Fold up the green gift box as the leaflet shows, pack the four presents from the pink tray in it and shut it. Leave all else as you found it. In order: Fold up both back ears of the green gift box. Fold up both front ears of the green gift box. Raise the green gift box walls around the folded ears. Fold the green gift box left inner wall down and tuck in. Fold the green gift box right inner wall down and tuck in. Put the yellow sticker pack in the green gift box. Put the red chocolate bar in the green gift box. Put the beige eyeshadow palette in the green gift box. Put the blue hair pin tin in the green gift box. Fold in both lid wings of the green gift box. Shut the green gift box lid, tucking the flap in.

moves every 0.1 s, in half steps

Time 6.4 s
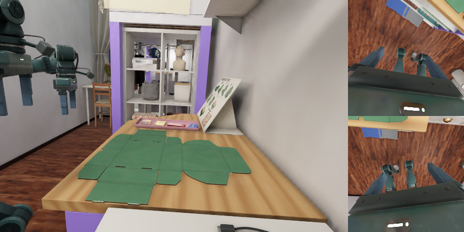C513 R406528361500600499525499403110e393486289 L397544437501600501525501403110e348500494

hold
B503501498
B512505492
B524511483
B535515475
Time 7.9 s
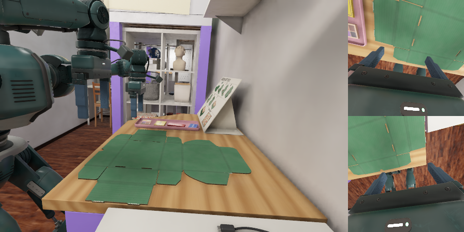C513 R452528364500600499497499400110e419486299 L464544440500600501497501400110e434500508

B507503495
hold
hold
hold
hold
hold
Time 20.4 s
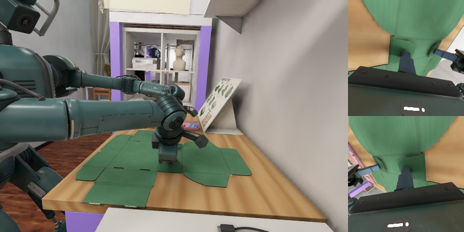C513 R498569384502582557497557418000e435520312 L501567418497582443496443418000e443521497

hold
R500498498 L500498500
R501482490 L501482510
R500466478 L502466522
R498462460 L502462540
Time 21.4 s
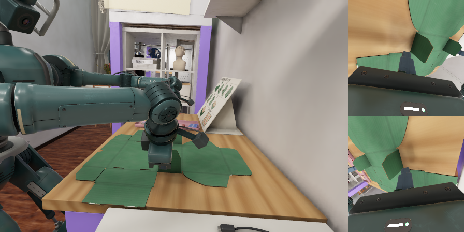C513 R493563360502587549497549413000e426514299 L498561442498587451496451413000e436516511

R440504417466500503500 L448502587534500499500e462468550
R440504417464500503500 L448502587534500499500
R442504419466500501500 L447502585534502499500
R443508421466500503500 L447506585536502501500
R448526434466500503500 L452524569536500501500
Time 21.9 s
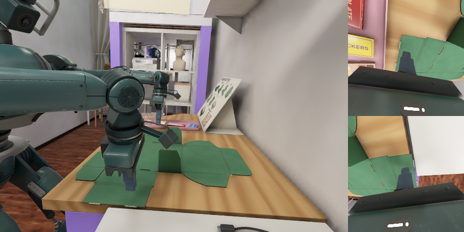C513 R478564340502598522496522403000e413508288 L485562464499598478495478403000e424510524

R456546456468498503500 L460544548532500499500
R474546478480500502500 L478544522518500500500
R492532499 L492532503506500501500
R501516514 L499518488
R502506522 L500504480
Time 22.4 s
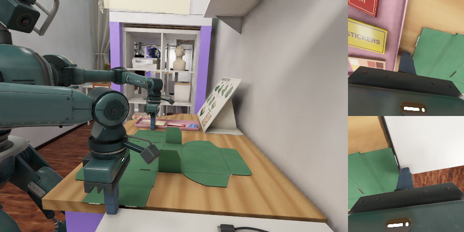C513 R471572332501600503495503400000e411510286 L478571472500600497496497400000e423511525

R500498522 L500496480
R499488516 L501486488
R501476512504498500500 L501474492
R501470514508498499500 L499468488494502499500
R502468518512500499500 L500468482488502499500
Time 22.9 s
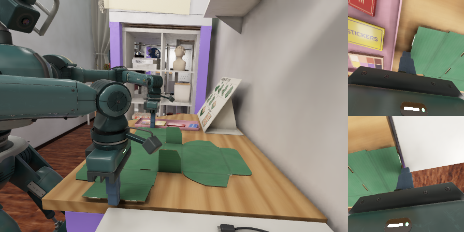C513 R471569335500600504496504400000e412509287 L478566470500600497496496400000e423510524

R502466522516500499500 L500468478484500501500
R503468528518498500500 L499468472482500502500
R501470534520498500500e498488500 L499470466480500500500
R502472540522498498500e498492500 L498472460478500500500e498494502
R502476540520498498500 L500476460480502500500e502490498
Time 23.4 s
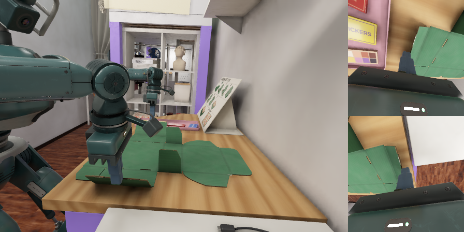C513 R471559341501598518496518402000e411506286 L477557464499598482496482402000e422508525

R500480518506500501500 L500480482494502501500
R494484499490500503500 L496484504508500499500
R467496507486500501500 L468496499514500499500
R438514526488498499500 L436512482514500499500
R425522533488500501500 L423518475512500499500
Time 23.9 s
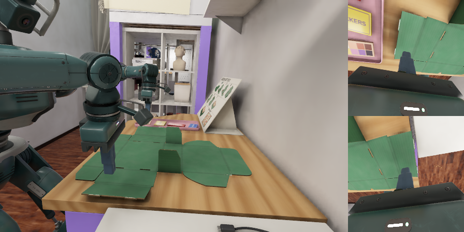C513 R464558345501599513496513401000e410505286 L470555460499599487496487401000e422506526

R423522533488500501500 L423520473512500499500
R425522533490500501500 L423522473512500501500
R430520530490500501500 L429518474510500501500
R458512520 L456510484506500499500
R485504507498500502500 L483504493
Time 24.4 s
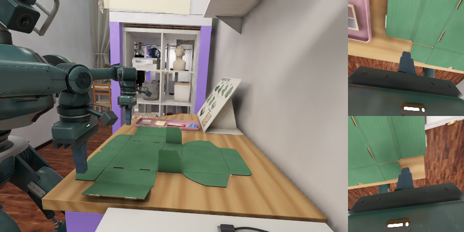C513 R446563353501600504496504400000e409506285 L452560454500600497496497400000e422507525

Re502490504
hold
hold
R500500500
R500506500 L500506500
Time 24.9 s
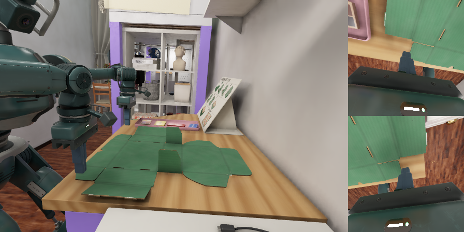C513 R446563353500600504496504400000e410505286 L451561453500600496496496400000e422507525

R498530504 L502530500500502502500e502504500
R497554506500502500500 L502554498
R497552506 L502552496500502500500
R499534506 L499534494
R501514512 L499516488
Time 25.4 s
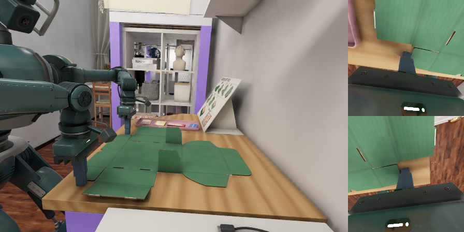C513 R445572354500600504495504400000e411508286 L451571453499600496494496400000e423510524

R502510518 L499504484
R502502520 L499494486
R499490516 L499484492
R499478514 L501474492
R499470514508500499500 L499470488492500499500
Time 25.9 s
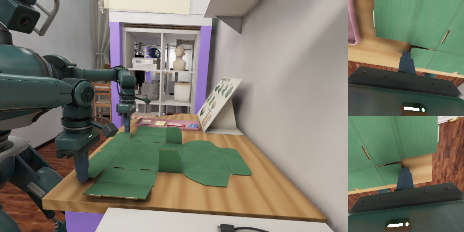C513 R445569356500600503495503400000e413508288 L451567451500600497495497400000e425509523

R502470518516500499500 L499470484484500499500
R502470522524500500500 L498470480478502502500
R502470526530500499500 L500472474470502503500
R502474526534500499500 L500476474466500503500
R501486506536498499500 L499488494464500503500
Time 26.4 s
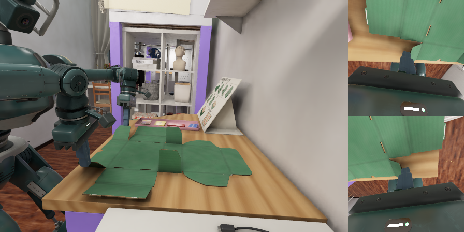C513 R446562360501597526495526404000e407508284 L451559447498597474494474404000e419509528

R500502482536500499500 L500504520466500501500
R501518470534502497500 L501520530468498501500
R499534472532500497500 L500534526468500501500
R501540484530500497500 L501540514468500503500
R502534498526502498500 L500534502472500503500
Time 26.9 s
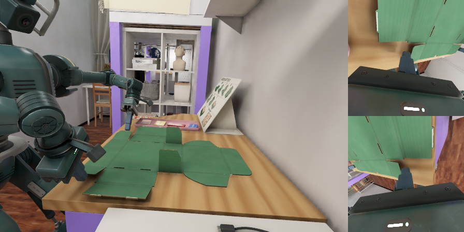C513 R445569355503585553496553416000e389514276 L451567452496584446495446416000e403515537

R501518516516500499500 L499518484
R503500532 L497500468496500500500
R502484548 L498486454
R501476556e543490514 L497476444e541492482
R501468554 L497468446e540488480
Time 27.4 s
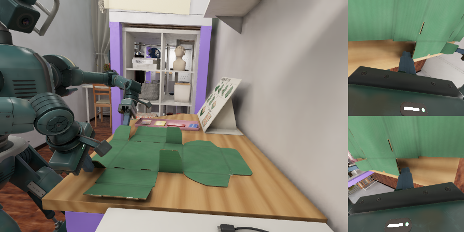C513 R446567366503582557496557418000e394514278 L451564441496582443495443418000e408516535

R502464546 L500464454e535490483
R501470550 L497472450e540492476
R501484558500500502500 L497484442e546494472
R503504560 L497504440
R503522556 L497520444500498498500
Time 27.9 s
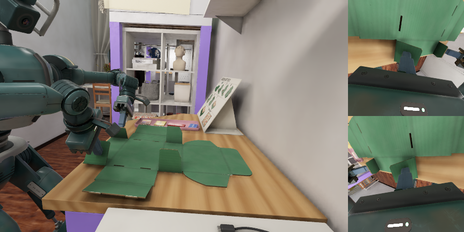C513 R447563381503582557496557418000e407512284 L450561426496582443495443418000e419514528

R502530542 L498528458
R501528528 L497530472
R499524516 L499526484
R501520508 L499518492
L500510496
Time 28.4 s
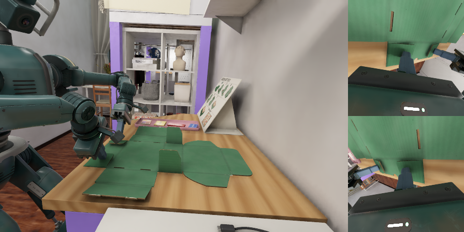C513 R447569387503582557496557418000e413515288 L449567421497582443495443418000e425517523

R500504500
R500502500
hold
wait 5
R500498498 L500498502
R499484490 L501482510
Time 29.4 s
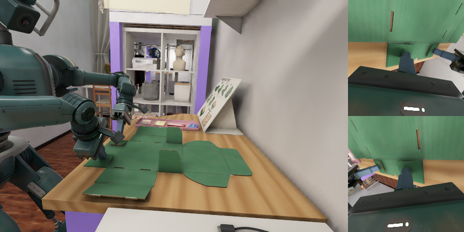C513 R447569386503582557496557418000e413515288 L449567421497582443495443418000e425517523

R498466478 L502466522
R498462460 L502462540
R499462448498500500500e457480472 L503468554502500500500
R506452453486500501500e479468488 L503472554514500501500
R513440467472500501500e517458512 L500472546526500500500
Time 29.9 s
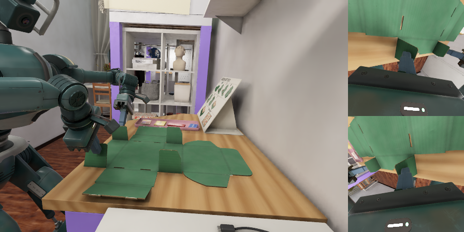C513 R447560377503583556495556417000e406510283 L450559431497583445495445417000e417513529

R525450490466498503500e549456532 L497472528532500495500
R535464511466500503500 L495470514533500493500
R545484534466500501500 L494470505531500491500
R553502549466500501500 L494470499531500489500
R559514555466500501500 L493478493531498489500e540454456
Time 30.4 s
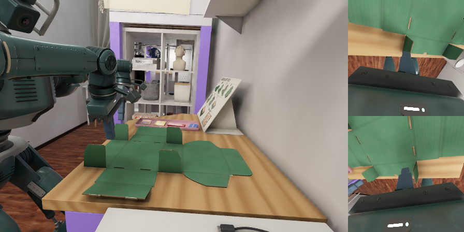C513 R456550379501596528495528404000e425499300 L448551436503596471493471404000e425503523

R563524555468500501500 L493488487531498489500
R563536551472500501500 L492498483529498491500
R558542543476500500500 L494504480527498491500
R536528525486500499500 L497504486518498494500
R513512509496500498500 L497502494
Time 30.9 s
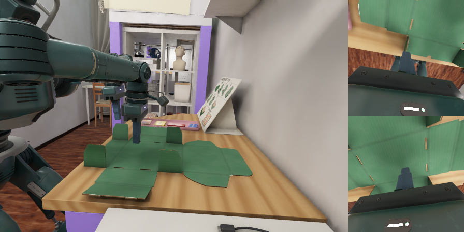C513 R473559392499600500495500400000e440498326 L446549432512599499494500400000e436494508

R504502502
hold
hold
hold
R500510498500500500540 L500502500500500500520
R500518498500500500540 L500504500
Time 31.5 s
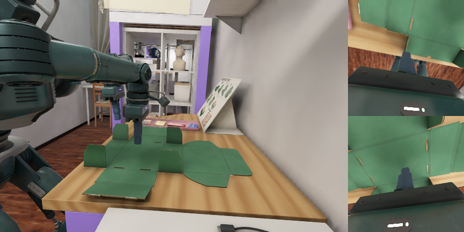C513 R473560393500600500495500400001e440498326 L446549432512599499494500400000e436494508

R502522500500500500540 L502506500
R502522500500500500540e502504504 L502506502500502500500
R502522500500500500540 L500506502
R502520500500500500540
R502522500500500500540 L500504500
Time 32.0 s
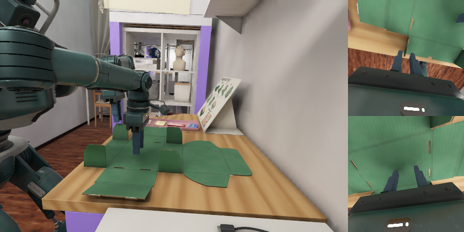C513 R474566392500600500495500400046e441500326 L446551432512599499494500400020e436495508

R502522500500500500540 L502508500
R500522500500500500540 L500522500
R502522500500500500536 L500536500
R502528500 L500542500
R500534500 L500538500
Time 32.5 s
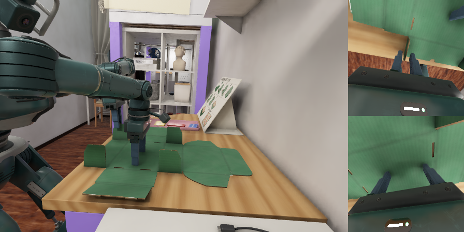C513 R474572393500600500495500400090e441503327 L447558432512599499494500400020e437499508

R500528498 L498524500
R499530490
L502502500
hold
hold
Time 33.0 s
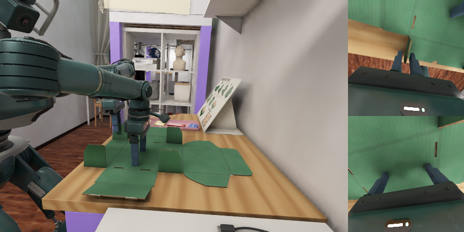C513 R474572394501600499495499400099e442504328 L446561432512599499494500400020e437501508

hold
L504500498
L506500495
hold
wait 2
L502500500500500500496
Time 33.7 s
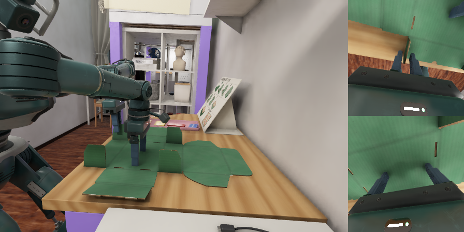C513 R474572394501600499495499400099e442504328 L447561432512599499494500400020e437501507

hold
L502502500500500500496
hold
L502500498500500502497
L504500498
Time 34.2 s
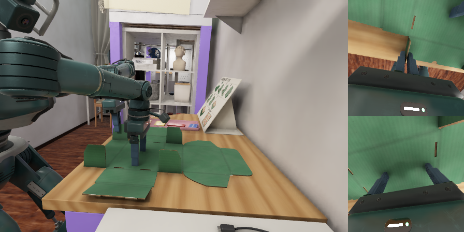C513 R474572394501600499495499400099e442504328 L447561432512599499494500400008e437501508

L504500500502500500497
L502502500
L502502498500500500500
hold
L510496497500500504497
L526484496501500512500
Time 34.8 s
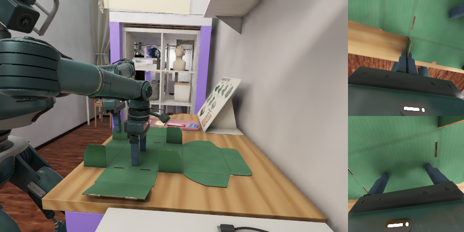C513 R474572394501600499495499400099e442504328 L447561432511599500494500400003e437500507

L544478494499500514500
L552478493499500514506e507490485
L556482493499498510500
L558490493499496508500
L558502493499496512500
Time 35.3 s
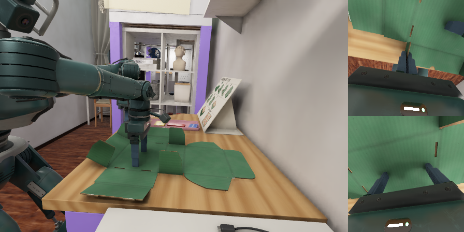C513 R475572393501600499493499400100e442504327 L456557431495600501492501400003e440500503

L558512493499498512506
L554524493499498512500
L546534496501498512500
L540542496501498514500
L534548497501498514500
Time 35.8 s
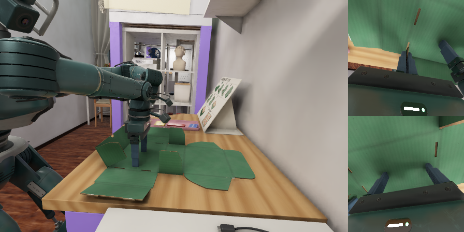C513 R475572393501600499493499400100e442503327 L470561430479598501493500400004e444505495

L524542498501498510500
L512526499500498504500
hold
hold
L502510500502500500519
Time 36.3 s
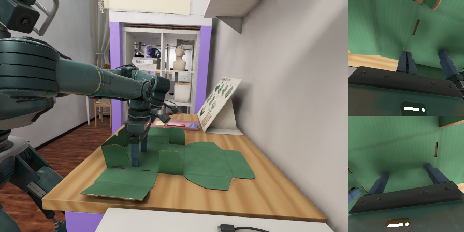C513 R475572393501600499494499400100e442504327 L473566430474597501493499400003e446508492

hold
hold
hold
hold
hold
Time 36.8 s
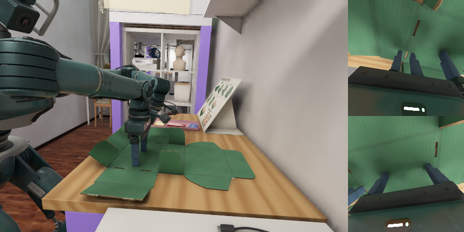C513 R475572393501600499494499400100e442503327 L473567430474597502493500400022e446508492

L510500497500500498500
L550494493499500486500
L591488490498502474500
L611486488497502468500
L613486488497502466500e509480463
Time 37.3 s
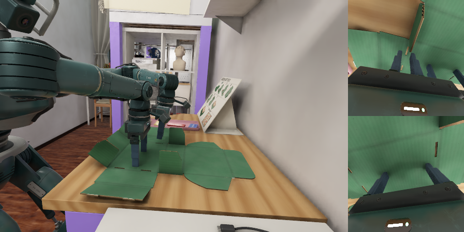C513 R475572393501600499494499400100e442503327 L492564428493600500492499400022e447507487

L611484488499504466500e509486461
L603486489499504468500e509492461
L568492492498502480500e504496476
L528498495499500492500
hold
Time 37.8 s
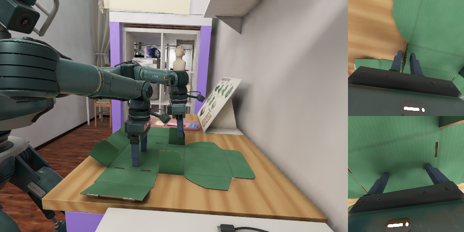C513 R475572393501600499494499400100e442504327 L509561426511599499491500400022e449504479

L502502500500500498500
L502502500
hold
L502502498500500500493
hold
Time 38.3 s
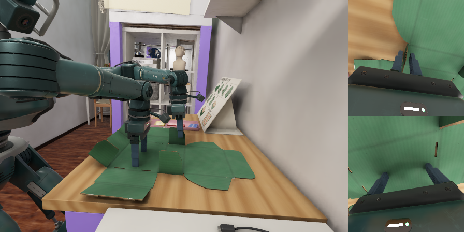C513 R475572393501600499494499400100e442504327 L509561426512599499490500400015e449504479

L502502500500500500493
L502502500500500502494
L502502500500500502496
L502502500500500500497
hold
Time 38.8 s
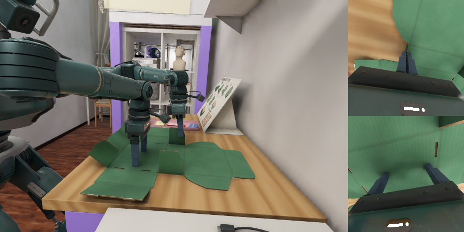C513 R475572393501600499494499400100e442504327 L510561426512599499491500400003e449504479

L502502500500500500497
hold
hold
L498500500500500500504
L480490502500500496500
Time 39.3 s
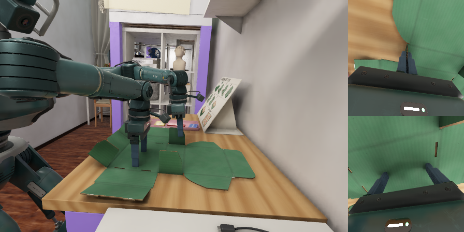C513 R475572393501600499494499400100e442504327 L509560426513599499490500400003e449504480

L458480504499500492500
L444478503499502490500
L440484501499502492500
L438498500497504494500
L436510500497504494500
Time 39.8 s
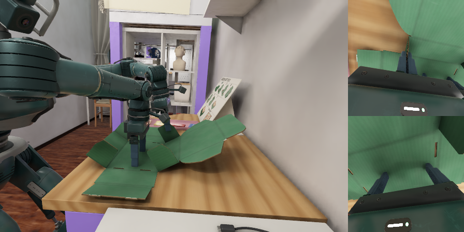C513 R474572393500600499496499400100e442504327 L497556428526597499492501400003e444500493

L436526500497504494500
L440542499500504496500
L450558499500504496504
L458564500500504498500
L476552498498504500500
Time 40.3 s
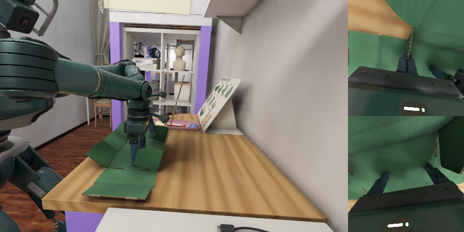C513 R474572393501600499496499400100e442504327 L484563429537593497492500400003e441501502

hold
L500520496501504506500
hold
hold
hold
R497490490502510502460
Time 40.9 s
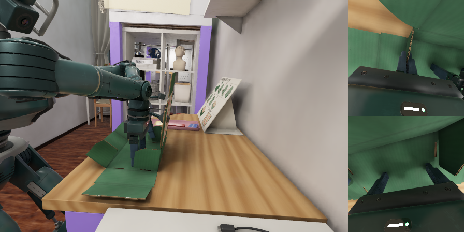C513 R474572393501600499496499400100e442504327 L483565429537593497491500400003e441502502

R495454484502516502460
R495436490502524500460
R495446494500532500460
R497454494500536500460e491466495
R495460492500536500460
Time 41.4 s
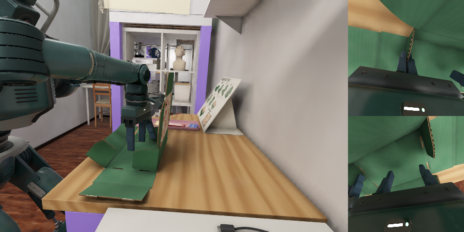C513 R473559390500600500471500404064e439496324 L483565428537593496490500400003e441503502

R493466491500536500460
R493470491500536502464
R493476489500536502500
R491480487500534500500
R489484485500534500500
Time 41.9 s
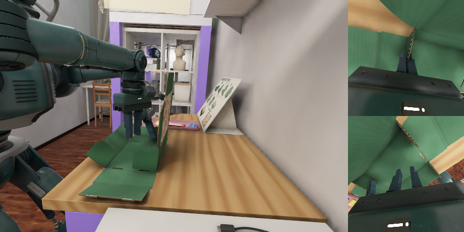C513 R470550387500600500440500420019e436491320 L483565428537593496490500400003e441502502

R488486483500536500500
R486490483500536502500
R486492483500534502500
R484494483500534500500
R482496484500536500500
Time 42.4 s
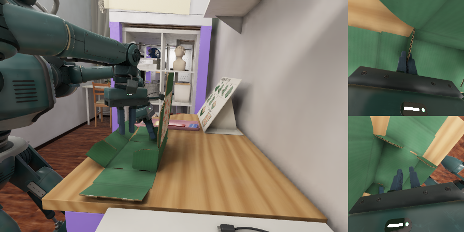C513 R467547383500600500419500441019e433489315 L483565428537593496490500400003e441502502

R482496484500536502500
R480498484500534502500
R476502484498534500500e484486483
R476502484498536500500
R476504484500536500500
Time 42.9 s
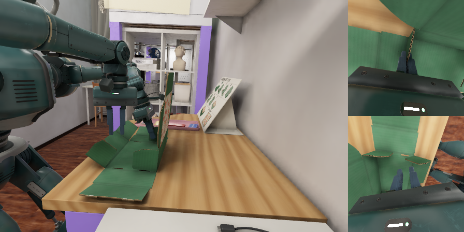C513 R461547378500600500404500472019e429486310 L483565428537593496490500400003e441502502

R474506484500534502500
R474506484500534502500
R477506486500532500500
R485504491500520500500
hold
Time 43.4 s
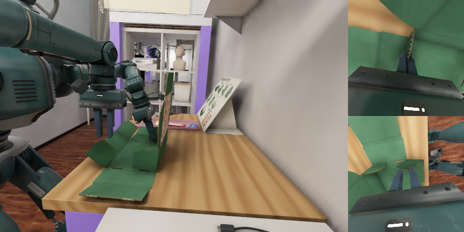C513 R454548374501600500400501503019e425486305 L483565428537593496490500400003e441502502

hold
hold
R494518501500506500500
R492532499500510500500
R512524497
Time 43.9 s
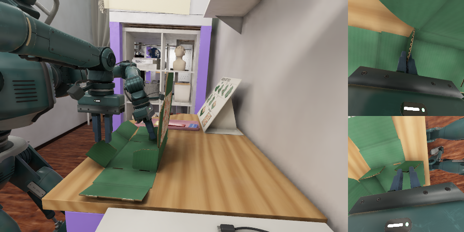C513 R453551374500600500400500509019e425487305 L483565428537593496490500400003e441502502

R536510497500502500500
R546514496
R548520494e513506515
R548524494
R544528494
